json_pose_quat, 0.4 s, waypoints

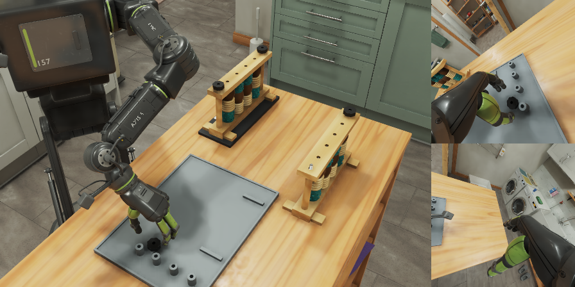R 580 -181 341, 0 0 -100, 100 0 0, 96, tips 15 -12 123, 21 106 124, 4 106 125, -13 107 122, -28 104 102. L 606 105 64, 0 0 -100, -66 -75 -1, 58, tips 15 -10 124, 24 -83 125, 6 -84 125, -10 -40 66, -21 -39 60. Base. Camera 1302 27 938, -71 24 -66, 34 94 -2
{"right": {"position": [0.580, -0.181, 0.341], "rotation": [0.001, -0.707, -0.707, 0.001], "gripper": 0.096, "thumb": [0.015, -0.012, 0.123], "index": [0.021, 0.106, 0.124], "middle": [0.004, 0.106, 0.125], "ring": [-0.013, 0.107, 0.122], "little": [-0.028, 0.104, 0.102]}, "left": {"position": [0.606, 0.105, 0.064], "rotation": [0.003, -0.935, 0.354, -0.001], "gripper": 0.058, "thumb": [0.015, -0.010, 0.124], "index": [0.024, -0.083, 0.125], "middle": [0.006, -0.084, 0.125], "ring": [-0.010, -0.040, 0.066], "little": [-0.021, -0.039, 0.060]}, "base": [0.000, 0.000, 0.000]}

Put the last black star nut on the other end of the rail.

{"right": {"rotation": [0.001, -0.707, -0.707, 0.002]}, "left": {"position": [0.605, 0.104, 0.038], "rotation": [-0.002, -0.934, 0.358, 0.000], "gripper": 0.044, "thumb": [0.015, -0.018, 0.124], "index": [0.024, -0.074, 0.125], "middle": [0.006, -0.075, 0.125], "little": [-0.021, -0.040, 0.059]}}
